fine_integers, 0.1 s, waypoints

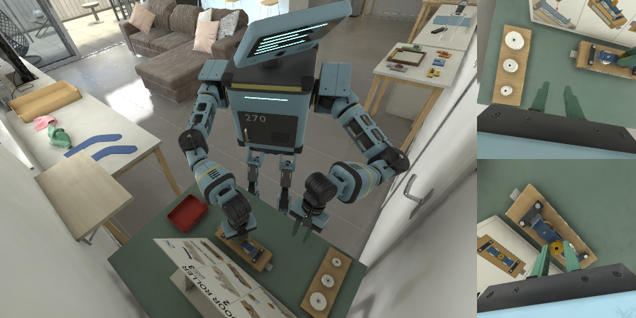R 560 -8 74, 0 -1 -100, -58 81 -1, 26. L 526 198 127, 34 -16 -93, -42 -91 0, 30. Base. Camera 891 150 877, -65 -25 -72, -27 96 -9
55979,-774,7446,9571,-29920,174,2599,52611,19759,12713,29347,-6547,5718,2982,0,0,0

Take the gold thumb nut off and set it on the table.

54551,-1516,9546,9473,-29993,192,0,52513,19756,12905,29328,-6516,5654,2982,22,22,-4
